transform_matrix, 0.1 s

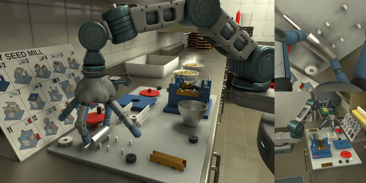R 619 237 908, 0 0 -100, 2 100 0, 80, tips 0 -51 157, 124 0 138, 0 48 158, -124 0 138. Base. Camera 308 717 1199, 35 -89 -30, -93 -37 1
matrix: -1.000 0.019 0.004 0.619 0.019 1.000 0.001 0.237 -0.004 0.001 -1.000 0.908; gripper: 0.080; thumb: 0.000 -0.051 0.157; index: 0.124 0.000 0.138; middle: 0.000 0.048 0.158; ring: -0.124 0.000 0.138
base: 0.000 0.000 0.000

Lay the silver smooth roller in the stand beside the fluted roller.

matrix: -1.000 0.020 0.004 0.619 0.020 1.000 -0.001 0.236 -0.004 -0.001 -1.000 0.907; gripper: 0.062; thumb: 0.000 -0.035 0.154; index: 0.117 0.000 0.144; middle: 0.000 0.029 0.153; ring: -0.119 0.000 0.143
